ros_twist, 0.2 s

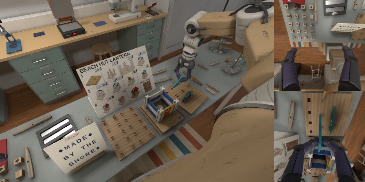R 358 -587 163, 0 0 -100, -100 -4 0, 0, tips 0 -7 146, 0 10 146. L 345 221 345, 0 0 -100, 0 -100 0, 126, tips 0 75 146, 0 -74 147. Base. Head -38 48. Camera 77 -50 678, 52 -41 -75, -62 -79 0

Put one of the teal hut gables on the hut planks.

right_twist: {linear: {x: 0.046, y: 0.177, z: 0.120}, angular: {x: 0.00, y: 0.05, z: -0.11}}
right_gripper: {position: 0.000}
right_thumb: {thumb_x: 0.000, thumb_y: 0.000, thumb_z: 0.000}
right_index: {index_x: 0.000, index_y: 0.000, index_z: 0.000}
left_twist: {linear: {x: 0.000, y: 0.000, z: 0.000}, angular: {x: 0.00, y: 0.00, z: 0.00}}
left_gripper: {position: 0.126}
left_thumb: {thumb_x: 0.000, thumb_y: 0.000, thumb_z: 0.000}
left_index: {index_x: 0.000, index_y: 0.000, index_z: 0.000}
cmd_vel: {linear: {x: 0.000, y: 0.000}, angular: {z: 0.00}}
head: {pan: 0.00, tilt: 0.00}
